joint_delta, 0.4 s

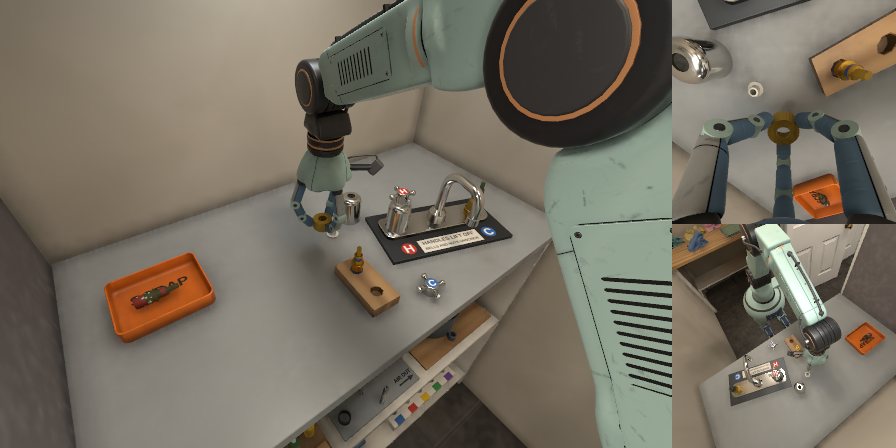R joints 6 22 83 1 64 -125, 524 -54 83, 0 0 -100, -49 87 0, 30, tips 0 -23 146, 19 12 146, -21 12 146. Torso joints 166. Base. Camera 122 237 490, 60 -48 -64, -59 -80 5

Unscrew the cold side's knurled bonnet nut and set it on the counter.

R472544526497428528485t500514494i480490489m521489489
